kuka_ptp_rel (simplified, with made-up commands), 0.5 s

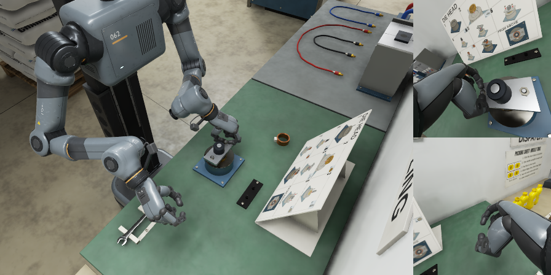R joints -7 32 -8 124 8 -57 87, 570 -283 183, 51 50 -70, 71 -70 1, 9, tips 17 28 108, 26 64 109, 6 44 75, -13 40 66. L joints 13 9 -49 107 -23 -105 80, 475 50 91, 0 1 -100, -83 -56 -1, 3, tips 18 -31 106, 25 -59 107, 6 -43 72, -13 -40 64. Torso joints 726. Base. Camera 871 -518 918, -43 49 -76, 78 63 -3

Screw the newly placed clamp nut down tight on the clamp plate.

R: PTP_REL {A1 0.03, A2 0.03, A3 0.04, A4 -0.12, A5 0.11, A6 0.08, A7 -0.04}
R: GRIP(8.8)
L: PTP_REL {A1 -0.24, A2 -0.39, A3 -0.04, A4 -0.62, A5 -0.58, A6 -0.33, A7 1.38}
L: GRIP(8.1)
L: SET_thumb({thumb_x -0.7, thumb_y 7.3, thumb_z 3.6})
L: SET_index({index_x 0.6, index_y -7.4, index_z 3.8})
L: SET_middle({middle_x 0.0, middle_y 0.0, middle_z 5.3})
L: SET_ring({ring_x 0.1, ring_y 0.4, ring_z 4.3})
